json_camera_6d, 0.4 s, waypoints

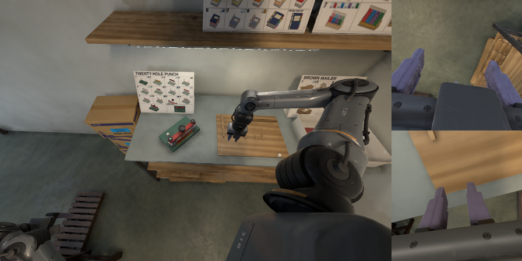R 216 47 767, 0 53 85, 99 14 -9, 31. L -537 402 520, 0 53 85, 0 -85 53, 94. Base. Camera 806, 0 -53 -85
{"right": {"position": [0.216, 0.047, 0.767], "rotation": [0.169, -0.833, 0.527, 0.986, 0.145, -0.088], "gripper": 0.031}, "left": {"position": [-0.537, 0.402, 0.520], "rotation": [-1.000, 0.002, -0.003, -0.003, -0.846, 0.533], "gripper": 0.094}, "base": [0.000, 0.000, 0.000]}

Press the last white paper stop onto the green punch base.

{"right": {"position": [0.360, 0.080, 0.769], "rotation": [0.170, -0.832, 0.528, 0.986, 0.143, -0.092], "gripper": 0.031}, "left": {"position": [-0.537, 0.402, 0.521], "rotation": [-1.000, 0.002, -0.003, -0.003, -0.846, 0.534], "gripper": 0.094}, "base": [0.000, 0.000, 0.000]}
